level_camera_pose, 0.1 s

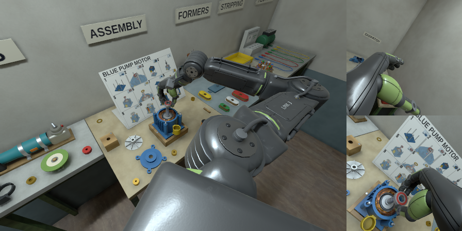R -24 417 492, 0 100 0, -78 0 63, 27, tips 14 23 124, 24 65 125, 6 65 125, -10 43 56, -22 42 50. L -516 16 -209, -75 16 64, 66 29 69, 96, tips 15 12 123, 21 -106 124, 4 -106 125, -13 -107 122, -28 -104 102. Base. Head -65 45. Camera 1428, 0 71 70, 100 0 0
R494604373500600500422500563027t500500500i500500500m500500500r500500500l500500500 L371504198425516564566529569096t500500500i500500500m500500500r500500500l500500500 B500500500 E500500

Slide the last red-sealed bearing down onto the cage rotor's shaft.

R494605373500600500422500563012t503523494i498489497m500490497l501499500
